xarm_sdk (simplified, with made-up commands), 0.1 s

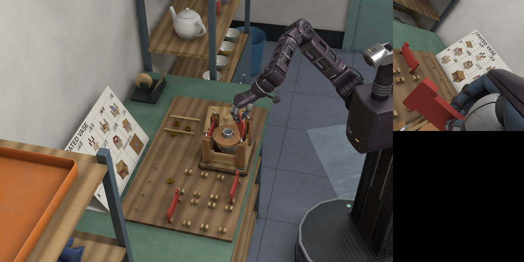R 560 -84 264, 17 -1 -98, 98 -3 18, 4, tips 12 32 105, 20 48 105, 6 48 105, -8 36 47, -18 35 43. Base. Camera 1024 1245 1468, -16 -73 -67, -97 25 -4
arm.set_servo_cartesian([559.5, -84.3, 263.8, 169.9, 0.4, 88.3])
arm.set_gripper_position(37)
arm.move_thumb(12.1, 31.8, 104.5)
arm.move_index(20.0, 48.3, 105.2)
arm.move_middle(5.5, 47.6, 105.5)
arm.move_ring(-8.4, 35.8, 47.0)
arm.move_little(-18.1, 35.0, 42.7)
base.move(0.0, 0.0, 0.0)

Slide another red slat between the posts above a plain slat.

arm.set_servo_cartesian([556.8, -103.9, 261.4, 168.1, 0.2, 97.8])
arm.set_gripper_position(0)
arm.move_thumb(12.4, 43.9, 100.5)
arm.move_index(19.4, 44.0, 103.5)
arm.move_middle(5.0, 40.2, 102.0)
arm.move_ring(-8.6, 35.2, 46.7)
arm.move_little(-17.6, 34.2, 43.3)
base.move(0.3, 0.0, 0.0)
